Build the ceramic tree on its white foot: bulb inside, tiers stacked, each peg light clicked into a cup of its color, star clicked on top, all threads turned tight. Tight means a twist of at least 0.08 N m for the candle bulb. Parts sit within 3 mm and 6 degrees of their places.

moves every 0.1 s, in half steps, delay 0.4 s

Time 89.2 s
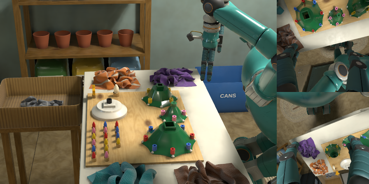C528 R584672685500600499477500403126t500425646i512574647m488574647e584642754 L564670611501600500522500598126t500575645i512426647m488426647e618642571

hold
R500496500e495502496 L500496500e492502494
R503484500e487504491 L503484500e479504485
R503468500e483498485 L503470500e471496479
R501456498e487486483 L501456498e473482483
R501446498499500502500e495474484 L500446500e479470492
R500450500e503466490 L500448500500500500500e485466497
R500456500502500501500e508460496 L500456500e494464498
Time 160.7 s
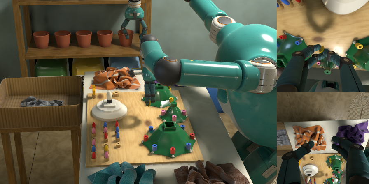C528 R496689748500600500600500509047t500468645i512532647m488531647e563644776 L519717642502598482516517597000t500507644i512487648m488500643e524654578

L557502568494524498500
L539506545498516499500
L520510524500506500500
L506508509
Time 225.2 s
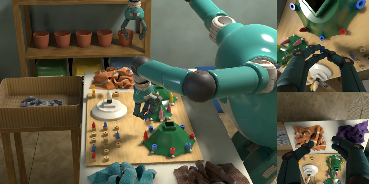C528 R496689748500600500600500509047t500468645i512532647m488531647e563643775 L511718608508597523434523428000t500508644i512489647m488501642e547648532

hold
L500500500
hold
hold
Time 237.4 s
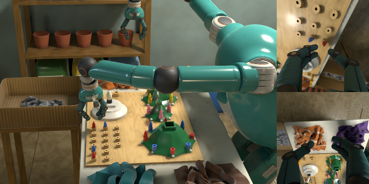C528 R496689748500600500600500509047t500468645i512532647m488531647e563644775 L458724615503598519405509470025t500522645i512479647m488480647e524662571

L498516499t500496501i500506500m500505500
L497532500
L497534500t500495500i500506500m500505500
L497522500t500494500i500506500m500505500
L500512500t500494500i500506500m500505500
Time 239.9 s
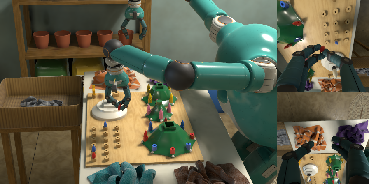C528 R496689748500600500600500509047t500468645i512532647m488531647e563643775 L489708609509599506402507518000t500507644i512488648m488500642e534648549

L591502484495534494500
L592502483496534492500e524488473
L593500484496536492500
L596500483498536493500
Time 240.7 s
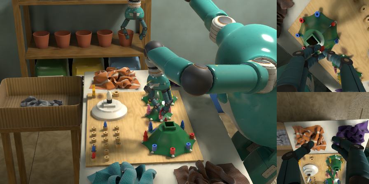C528 R496689748500600500600500509047t500468645i512532647m488531647e563643775 L531708601516598492427517567000t500507644i512488648m488500642e545644535

L560546489498524493500
L532544494499514494500t500486493i500524488
L511532498
L502518501500500500500
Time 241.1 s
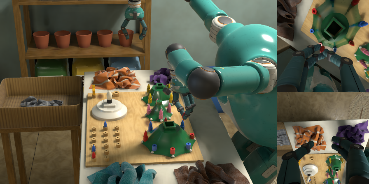C528 R496689748500600500600500509047t500468645i512532647m488531647e563643775 L549712597519597487443522579000t500507644i512488648m488500642e548645531

hold
hold
hold
hold
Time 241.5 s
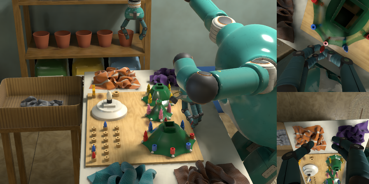C528 R496689748500600500600500509047t500468645i512532647m488531647e563644775 L553719597520597485449523583000t500508644i512488648m488500642e547648532

L500508503498500499500
L501518506496500499500
L502522504496500499500
L499520502
L500518500
L500518500
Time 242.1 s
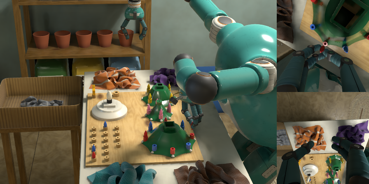C528 R496689748500600500600500509047t500468645i512532647m488531647e563644775 L553720597520597485449524582000t500508644i512488648m488500642e545650533

L500518500
L500518500
L500522500
L500528500
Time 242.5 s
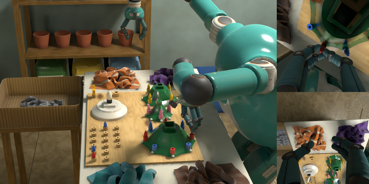C528 R496689748500600500600500509047t500468645i512532647m488531647e563644775 L553724597521596483449525582000t500508644i512488648m488500642e543652534

L498522499
Lt500485492i500522491
hold
hold
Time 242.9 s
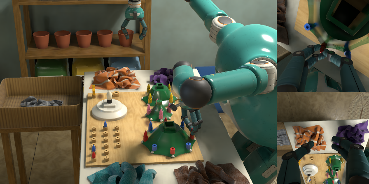C528 R496689748500600500600500509047t500468645i512532647m488531647e563643775 L553727598521596483449525582000t500506644i512487647m488500642e543654534

L500512497t500493497i500512496m500503499
L498508499t500501500i500501500m500501500
L498504499t500502500i500499500m500499500
L500496497t500503500i500498500m500498500
L501484498t500503500i500497499m500496500e504482498
L500470500t500508501i500494499m500488502
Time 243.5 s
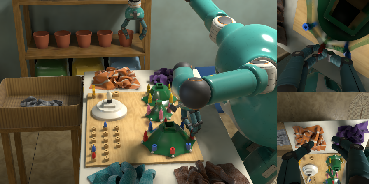C528 R496689748500600500600500509047t500468645i512532647m488531647e563644775 L553728598520596483449525582000t500505642i512485648m488499643e542655535

L493448502501504498500t500511502i500494499m500484503
L482432504503508500500t500511502i500497499m500485503
L451438509506514499500m500490502
L422456515504518498500t500504501m500494501
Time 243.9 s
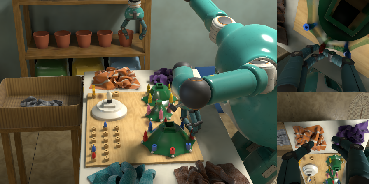C528 R495689748500600500600500509047t500468645i512532647m488531647e563643775 L553726598520596483449525582002t500509643i512483648m488497643e543652534

L404478519505522496500e477496528
L399492520507524498500
L399500520506524499500
L399502520506524499500t500501500
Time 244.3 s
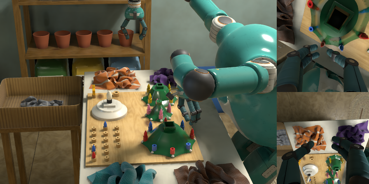C528 R496689748500600500600500509047t500468645i512532647m488531647e563643775 L543713600520597484457523587023t500521645i512479646m488481646e544647536

L399500520507524500500
L399500520507526500500
L400500521507526500500
L400500521507524500500e470504558
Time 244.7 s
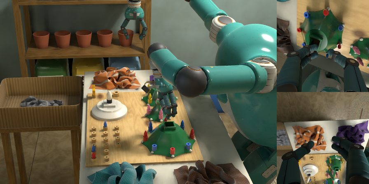C528 R496689748500600500600500509047t500468645i512532647m488531647e563643775 L524712604520597485471520594025t500521645i512479646m488480646e537649543

L399500520506524502500e471502563
L397500519506524502500e472508569
Re500504500 L401510520504524501500e473520574
L404518519504522501500
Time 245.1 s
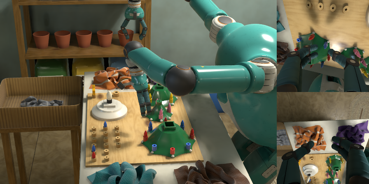C528 R496689748500600500600500509047t500468645i512532647m488531647e563643775 L503712608518597487489515598026t500522645i512479646m488480646e531652554

L425544515504520501500
L446554510503516502500
L472554504502510501500
L490536503500504503500
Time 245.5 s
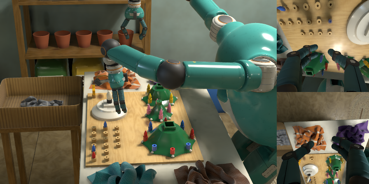C528 R496689748500600500600500509047t500468645i512532647m488531647e563643775 L481713613517598488506511599026t500522645i512479646m488480646e525655570

L497518500500502503500
hold
hold
hold
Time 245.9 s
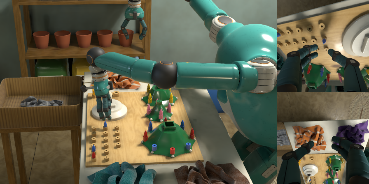C528 R495689748500600500600500509047t500468645i512532647m488531647e563643775 L471723614516598489516509598026t500522645i512479646m488480646e523661578

hold
R500502500 L502502501
L502504501
R500502500e503484500 L500504500e504492505
R500502500e504472501 Le505486511
Re504466501 Le507482515
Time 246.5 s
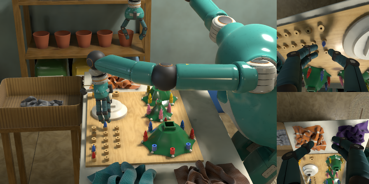C528 R496689748500600500600500509047t500468645i512532647m488531647e563643775 L471724614515598489516509598026t500522645i512479646m488480646e523662577

Re503466500 L503508500e508486516
Re504460498 L500504500e510482520
R500504500e502458497 Le511484525
Re501458496 Le513484529
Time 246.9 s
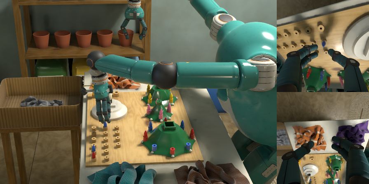C528 R495689748500600500600500509047t500468645i512532647m488531647e564638776 L471724614515598489516509598026t500522645i512479646m488480646e524659579

R500500500e501460496 Le515484533
Re501466496 L500500500e517488535
Re500472497 Le515492533
R503500500e501480498 L500498500e513494529
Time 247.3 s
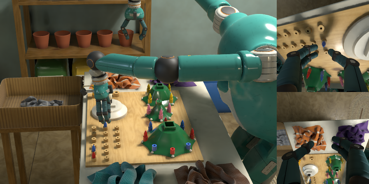C528 R495690748500600500600500509047t500468645i512532647m488531647e564630775 L471725614515598489516509598026t500522645i512479646m488480646e526655584

R501496498e503488500 Le509494519
R500498500
hold
hold
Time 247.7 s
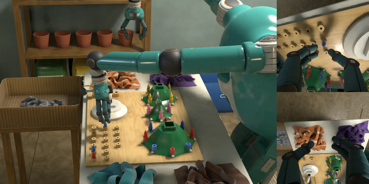C528 R495689748500600500600500509047t500468645i512532647m488531647e564623774 L471725614515598489516509598026t500522645i512479646m488480646e530653592

hold
hold
L496512502t500495500i500505500m500504500
L492528504
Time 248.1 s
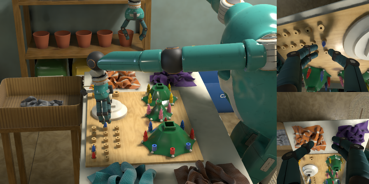C528 R495690748500600500600500509047t500468645i512532647m488531647e564623774 L471725614515598489517509598026t500522645i512479646m488480646e530653593

L495530504
L499518502t500495500i500505500m500504500
L500508497t500495500i500505500m500504500
hold
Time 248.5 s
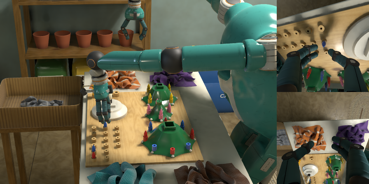C528 R496689747500600500600500509047t500468645i512532647m488531647e564623774 L471726615515598489516509598022t500520645i512481646m488481646e531656598

Lt500495500i500505500m500504500
Lt500495500i500505500m500504500
Lt500498500i500502500m500504500
L500498500t500501500i500500499m500504501
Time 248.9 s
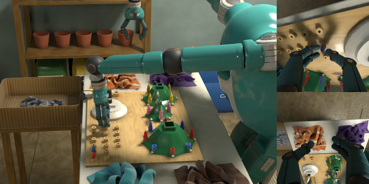C528 R495689747500600500600500509047t500468645i512532647m488531647e564623774 L470730615515598489516509598011t500514645i512486647m488485646e532658601

L500486500i500500499m500504500
L499470502m500505500
L503442500499500502500t500498499m500501499
L512424497t500490497i500507498m500505498
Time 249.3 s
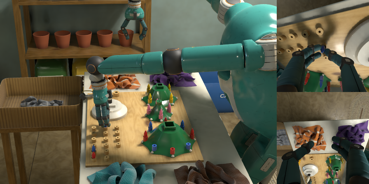C528 R495689748500600500600500509047t500468645i512532647m488531647e564623774 L470730615515598489517509598006t500512646i512488647m488489646e532658600

L527422487499500502500t500484493i500512495m500509495
L543436482499502502500t500484492i500513494m500510495
L555452476496502502500i500515494m500508496
L571470470496502502500t500486493i500518492m500507497
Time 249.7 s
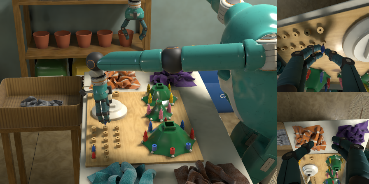C528 R495689748500600500600500509047t500468645i512532647m488531647e564623774 L471721615514598488517510598005t500513646i512488647m488493646e530649590

L588488465496502502500i500519492m500507497
L595496461497502500500
L599502459497504500500i500519491
L601502457496504502500
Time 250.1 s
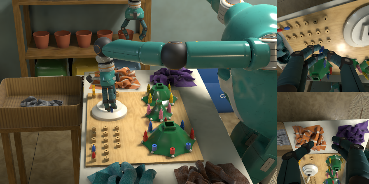C528 R495689748500600500600500509047t500468645i512532647m488531647e564623774 L483708609512598485517513598000t500507643i512487647m488500643e532639569

L601502457494502501500
L599502459494502501500
L599502459496504502500
L599502459496504502500
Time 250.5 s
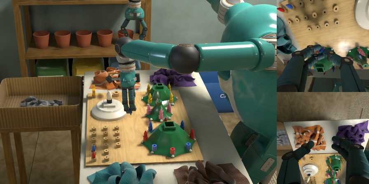C528 R495689748500600500600500509047t500468645i512532647m488531647e564623774 L503708600509598482519516597000t500507644i512488647m488500643e539635550

L599502459494502501500
L598504457
L594512460497502500500e546492457
L580532464496502502500
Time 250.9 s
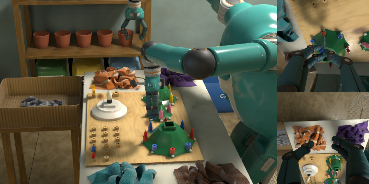C528 R495689748500600500600500509047t500468645i512532647m488531647e564623774 L522708592506598480520519596000t500507644i512488647m488500643e549632536

L562546473
L535546486i500520491m500507497
L512534494498500499500
hold
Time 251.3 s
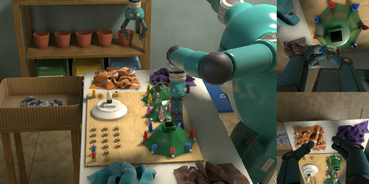C528 R496689748500600500600500509047t500468645i512532647m488531647e564623774 L542710583504597477521522595000t500507644i512488647m488500643e558631527

L499504502
L499500502
hold
hold
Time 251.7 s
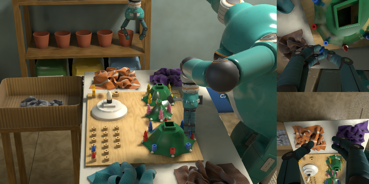C528 R495689748500600500600500509047t500468645i512532647m488531647e564623774 L549718580504597475521523595000t500507644i512488647m488501643e559636525

L499510504492500507500
L501520508488500513500
L502524507
L502522501496500502500
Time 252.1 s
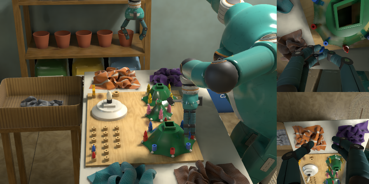C528 R495689748500600500600500509047t500468645i512532647m488531647e564623774 L549718580504597475521524595000t500507644i512488647m488501643e559636525

L501520498t500486494i500521490
L501518498
L500518500
L500520500
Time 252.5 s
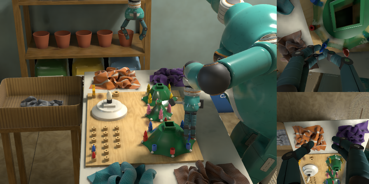C528 R495689748500600500600500509047t500468645i512532647m488531647e564623774 L549723581499595470520530593000t500507644i512488647m488501643e554640529

R500500500 L501524498
L500526497
L500524497t500484492i500518493m500507496
hold
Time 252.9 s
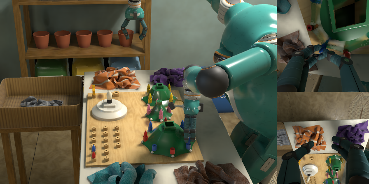C528 R496689748500600500600500509047t500468645i512532647m488531647e564623774 L549726581499595469520530593000t500507644i512488647m488501643e553643530

hold
hold
L500512497t500493497i500509497m500504498
L498508499t500501500i500501500m500501500
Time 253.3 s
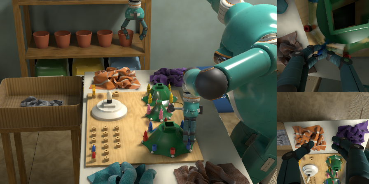C528 R496689748500600500600500509047t500468645i512532647m488531647e564623774 L549728582498595469520530593000t500505643i512487647m488500643e553644530

L498504499t500502500i500499500m500499500
L500496497t500503500i500498500m500498500
L501484498t500503500i500497500m500496500
L500468500500502500500t500508501i500492500m500487502e504472498
L491444499501506498500t500512501i500489499m500484502e510452493
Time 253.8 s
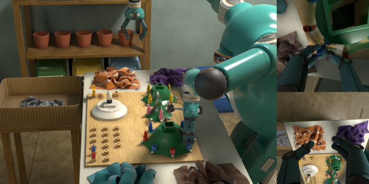C528 R496689748500600500600500509047t500468645i512532647m488531647e564623774 L549728582499595469520530593000t500506643i512486647m488499644e552645530

L476430495502510497500t500511502i500493499m500485502
L448440490502518494500t500508502i500499500
L417458482503524492500t500504501m500494501
L400480477501526491500
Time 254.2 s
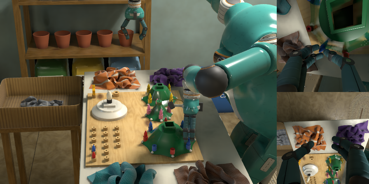C528 R496689748500600500600500509047t500468645i512532647m488531647e564623774 L547720582498595470523530593016t500516644i512478647m488487645e554639529

L397494475501528491500
L396498476503530492500t500501500e489498512
L396498476505532494500e484500515
L396498476503532492500e479506519
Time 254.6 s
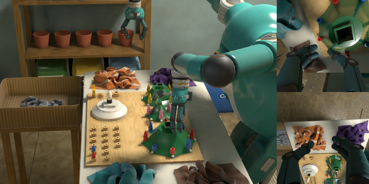C528 R496689748500600500600500509047t500468645i512532647m488531647e564623774 L532712578499596472537527589025t500521645i512478647m488480646e557632528

L398502477504532491500e474510526
L395498478505532494500
L397502475503532492500
L397502475502532494500
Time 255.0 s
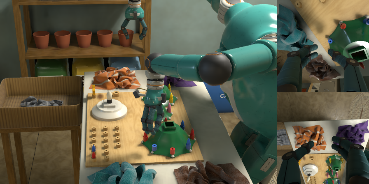C528 R496690748500600500600500509047t500468645i512532647m488531647e564623774 L510712573499597475558521579026t500522645i512479647m488479646e553633531

L396500476504532495500
L398504477504530495500
L402512478502528497500
L420532481502524497500
